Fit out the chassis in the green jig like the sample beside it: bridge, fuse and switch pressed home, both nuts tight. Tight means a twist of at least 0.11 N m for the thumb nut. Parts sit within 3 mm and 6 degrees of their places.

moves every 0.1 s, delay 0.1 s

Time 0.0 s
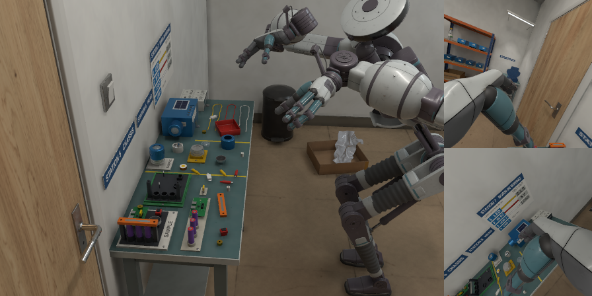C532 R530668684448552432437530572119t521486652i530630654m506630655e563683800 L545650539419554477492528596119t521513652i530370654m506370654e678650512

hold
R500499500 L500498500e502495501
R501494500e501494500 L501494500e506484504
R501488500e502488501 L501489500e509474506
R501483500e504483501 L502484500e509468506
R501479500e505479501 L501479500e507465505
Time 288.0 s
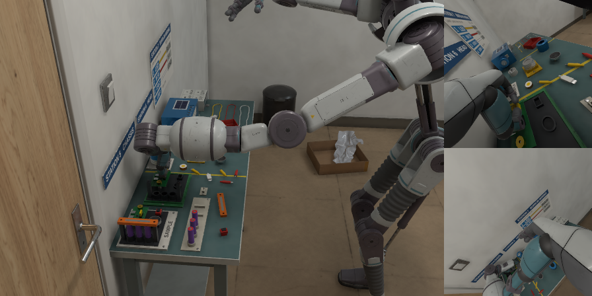C532 R519610648448552432437530571119t521486652i530630654m506630655e570621767 L448741602500600506495506400004t524460632i527427635m509444581e551679568

L503489500
L505490500
L506491499
L506493499
L504496499
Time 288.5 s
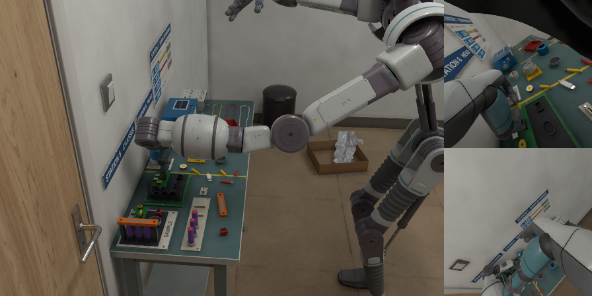C532 R519610648448552432437530571119t521486652i530630654m506630655e570621768 L449737602500600506495506400004t524460632i527427635m509444581e553681565

L502498500
hold
hold
hold
L507500498
L515500496500499501500
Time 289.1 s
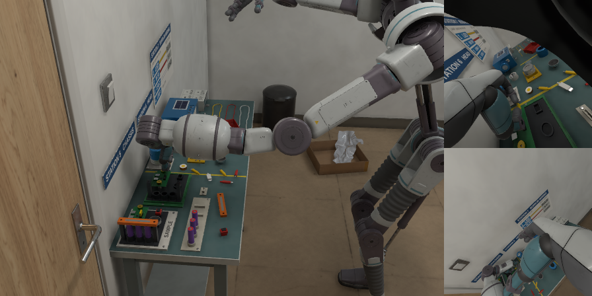C532 R519610648448552432437530571119t521486652i530630654m506630655e570621768 L451735602500600506495506400004t524460632i527427635m509444581e554682564

L527502492501498501500
L537501489501498501500
L546502485501498501500
L551502484500498501500e548534463
L553504484501497501500
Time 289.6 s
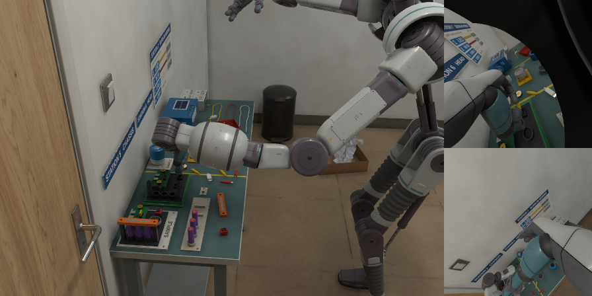C532 R519610648448552432437530571119t521486652i530630654m506630655e570621768 L465735598497600506497506400004t524460632i527427635m509444581e569697553

L553505485
L552508484501498500500
L550510485501498500500
L545514486501497500500
L538517489501498500500t501497499
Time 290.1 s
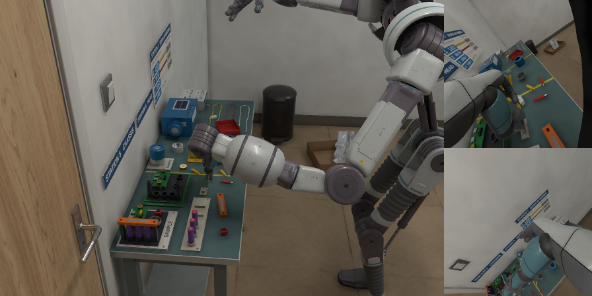C532 R519610648448552432437530571119t521486652i530630654m506630655e570621768 L491738590494600506501506400004t524460632i527427635m509444581e594710536

L524518492500499500500
L511517497
L502511499500500500500
hold
hold
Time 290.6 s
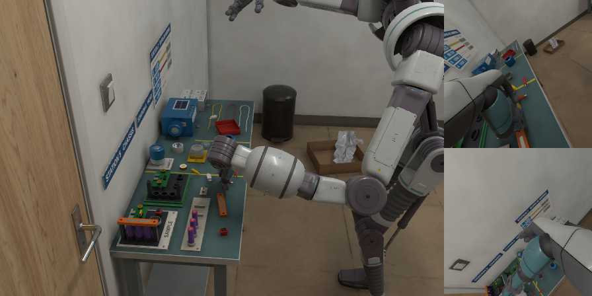C532 R519610648448552432437530571119t521486652i530630654m506630655e570621768 L502746587494600506503506400004t524460632i527426635m509444581e607715532

hold
hold
L501506500
L501511500500499500500
L501512501
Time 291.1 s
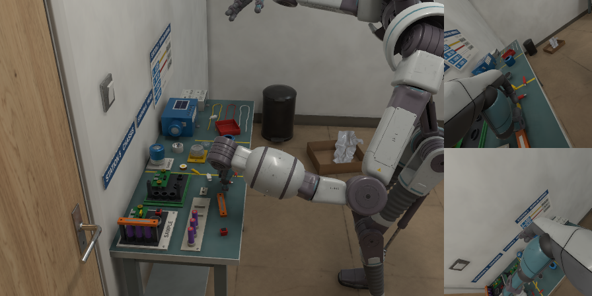C532 R519610648448552432437530571119t521486652i530630654m506630655e570621768 L502746587493600506503506400004t524460632i527426635m509444581e607715532

L500507500
L500504500500500501500
L500503500
hold
hold
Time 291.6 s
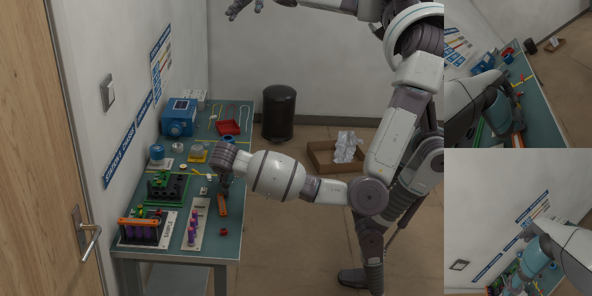C532 R519610648448552432437530571119t521486652i530630654m506630655e570621768 L502750587493600506504506400004t524460632i527426635m509444581e609716532

hold
Li500502500
Lt501498500m500500501
hold
Li500501500
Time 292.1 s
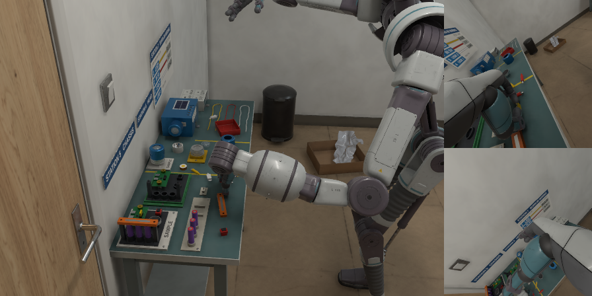C532 R519610648448552432437530571119t521486652i530630654m506630655e570621768 L502750587493600506504506400004t524460632i527427635m509445581e609716532

Lt500499500
Lt500500499i500499500m500500499
Lt500501500
L500501500t500502500i500498500
Lt500502500
Lt500504500i499497500
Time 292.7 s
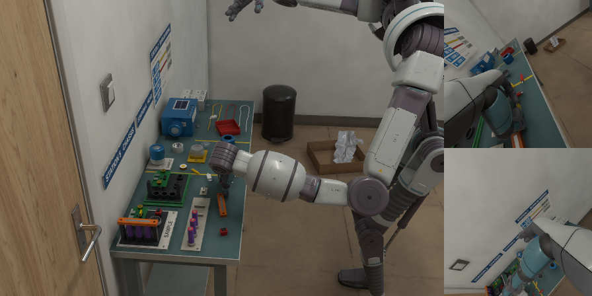C532 R519610648448552432437530571119t521486652i530630654m506630655e570621768 L503750587493600506504506400005t524460632i527426635m509444581e609716532

Lt500504500i499494500m500501504
Lt500503501m500501507
Lm500500507
Lm500500507
hold
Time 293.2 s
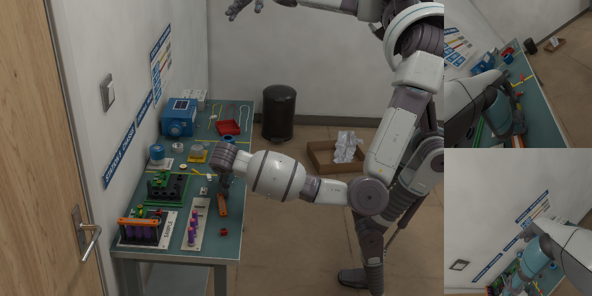C532 R519610648448552432437530571119t521486652i530630654m506630655e570621768 L502750587493600506504506400012t524465633i526419635m509446588e609716532

Lm500500503
hold
hold
L500492500
L500484500500499500500t500498500i500502500m500500501
L500483499500495503500t500498499i500502499e508503499
